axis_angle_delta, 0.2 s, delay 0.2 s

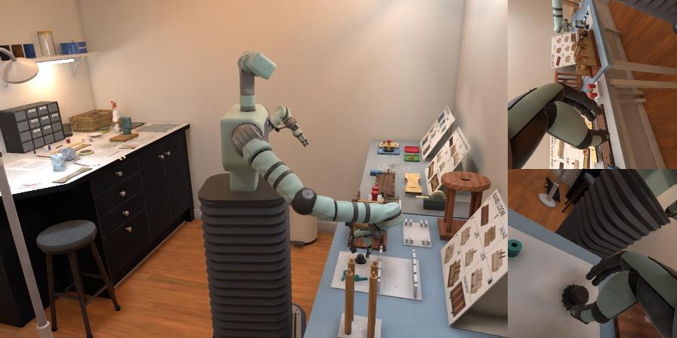R 429 -325 38, 0 0 -100, -77 64 0, 41, tips 13 12 105, 20 66 105, 6 66 105. L 234 485 222, 50 18 -85, -37 93 -3, 23, tips 13 -22 105, 20 -57 106, 6 -57 105. Base. Camera 236 -1624 818, -13 94 -33, 99 11 -6

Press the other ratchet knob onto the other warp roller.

right position: 0.0 0.1 -1.8; rotation: -0.14 -0.58 -0.80 0.6; gripper: 2.7; thumb: 0.0 0.8 0.0; index: 0.0 -0.7 0.0; middle: 0.0 -0.8 0.0
left position: 0.0 0.0 0.0; gripper: 2.3; thumb: 0.0 0.0 0.0; index: 0.0 0.0 0.0; middle: 0.0 0.0 0.0
base: 0.0 0.0 0.0
